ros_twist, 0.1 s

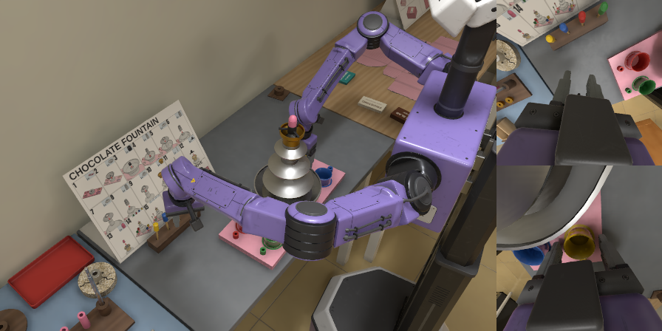R 432 -29 53, 0 0 -100, 100 -10 0, 72. L 552 426 170, 17 -13 -98, -71 -71 -3, 33. Base. Camera 31 993 1116, 36 -61 -71, -87 -50 0

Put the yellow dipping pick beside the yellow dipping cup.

right_twist: {linear: {x: -0.011, y: -0.140, z: 0.109}, angular: {x: 0.00, y: 0.00, z: -0.44}}
right_gripper: {position: 0.072}
left_twist: {linear: {x: 0.175, y: 0.026, z: -0.058}, angular: {x: 0.32, y: 0.21, z: -0.52}}
left_gripper: {position: 0.033}
cmd_vel: {linear: {x: 0.000, y: 0.000}, angular: {z: 0.00}}
